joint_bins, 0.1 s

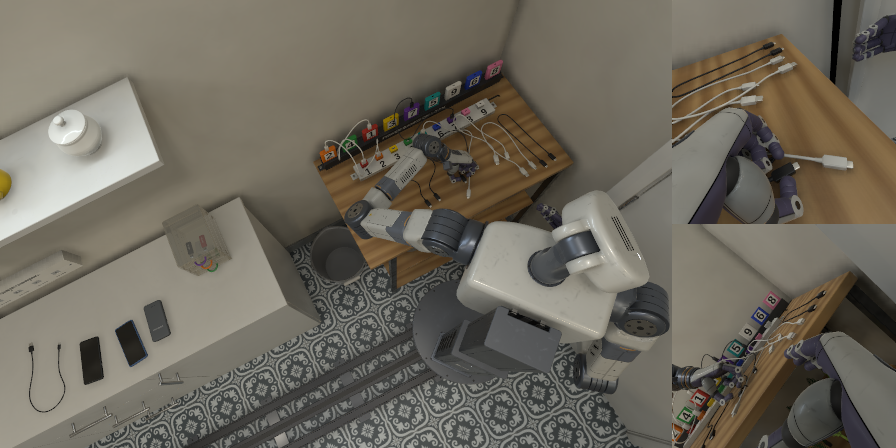R joints -25 12 -10 104 112 -45 -20, 346 -30 842, -3 100 2, 100 3 1, 96, tips 15 -12 123, 21 106 124, 4 106 125, -13 107 122, -28 104 102. L joints 0 47 -10 106 84 -69 -21, 410 243 830, -29 -33 -90, -74 67 0, 10, tips 18 -29 107, 17 -65 108, 6 -44 74, -10 -40 66, -21 -39 60. Torso joints 723. Base. Camera -270 212 2256, 23 25 -94, 42 -90 -13

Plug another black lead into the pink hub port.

128 128 128 128 128 128 128 255 128 128 128 128 128 128 128 128 128 128 128 128 128 128 128 128 127 126 128 128 128 126 27 128 128 128 128 128 128 128 128 128 128 128 128 128 128 128 128 128 128 128
